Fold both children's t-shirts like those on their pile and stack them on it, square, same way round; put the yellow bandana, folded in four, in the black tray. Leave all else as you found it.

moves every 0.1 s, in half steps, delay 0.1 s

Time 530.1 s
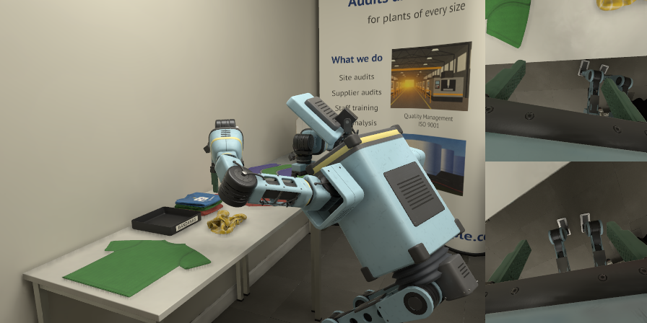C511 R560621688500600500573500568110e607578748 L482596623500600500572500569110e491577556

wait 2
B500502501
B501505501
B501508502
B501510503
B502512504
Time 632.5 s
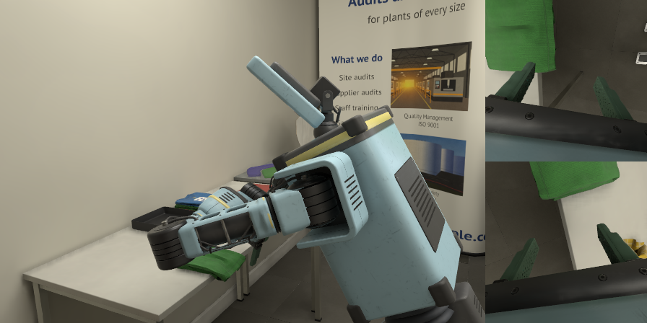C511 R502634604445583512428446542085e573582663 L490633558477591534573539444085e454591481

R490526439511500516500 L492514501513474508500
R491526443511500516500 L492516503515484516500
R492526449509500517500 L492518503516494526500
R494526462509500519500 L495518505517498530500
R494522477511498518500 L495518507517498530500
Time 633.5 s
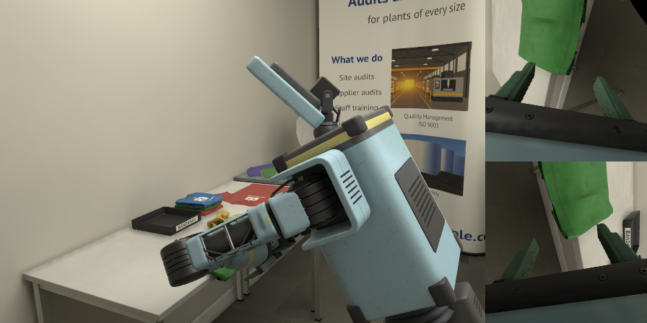C511 R499646588420554524452417527085e558602649 L487644561438558552552581472085e460605486

R500512498511498518500 L497518509514498522500
R500510500508498515500 L497516507511498518500e511514518
R498508500506498511500 L497514507508498515500
R498506500503498508500 L497510505506498511500
R500504500503498506500 L498508502504500510500e512518496
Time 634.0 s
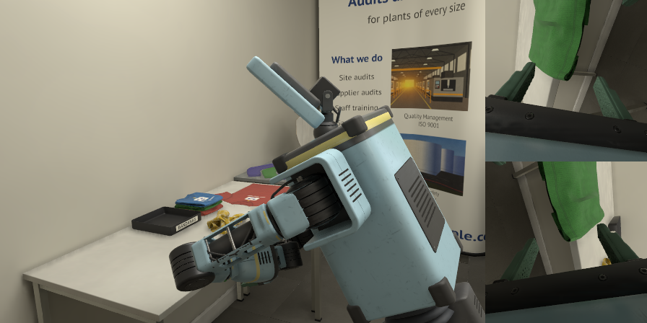C511 R498648587413542525462409520085e558606648 L486648563429542556538590481085e463609490

R500502500503500504500
hold
hold
hold
R496502503500500502500 L496504503502500502500
R490504504503500504500e494496499 L491506506
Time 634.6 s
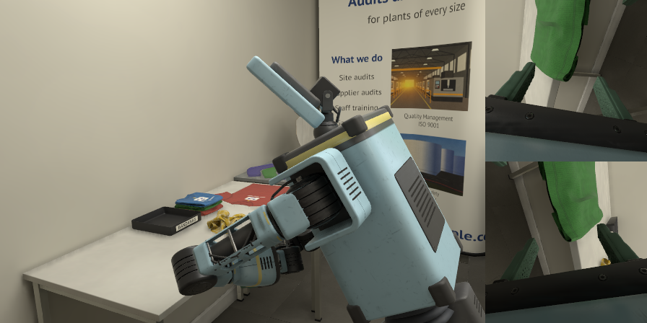C511 R498648588412539526464408519085e559607647 L486648563428539557536592482085e464611489

R485510508503500504500e494496499 L485510508503498506500
R480510511503500506500e496498501 L480510511503500508500
R478510514503500508500e498500500 L478510512503500508500
R478506512503500508500 L476506512503500508500
R478504512503500508500 L476504512503500508500
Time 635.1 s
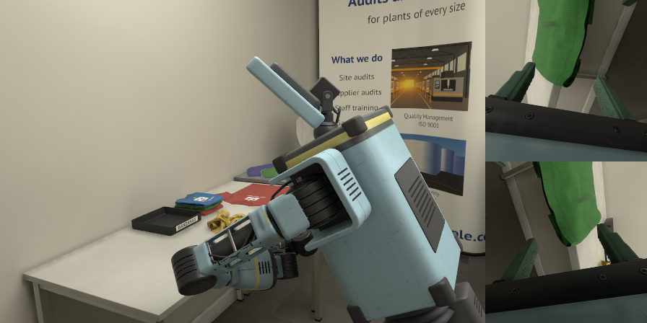C511 R493651590410534527469406516085e557606647 L480651566425533558530594484085e464610490

R478502512503502506500 L476502514503502506500
R478500512503502504500 L474500514503504504500
R476498512503502504500 L474498512503504504500
R476498512503504504500 L476498512
R478498512501504504500 L478498512503502504500e492486501
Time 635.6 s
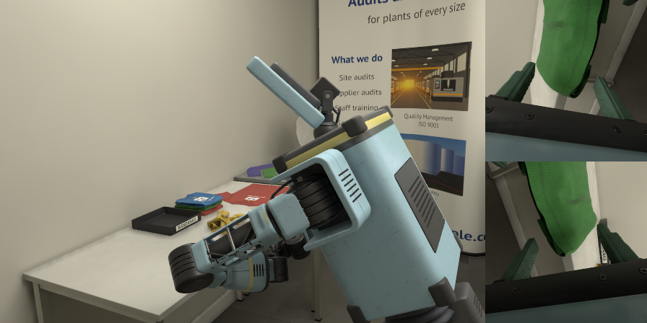C511 R486651594409529530474404514085e556606646 L473651569425529560526596486085e462608488

R483498509501502504500 L482498511
R487496506 L487498508500502502500
Re492492499
hold
hold
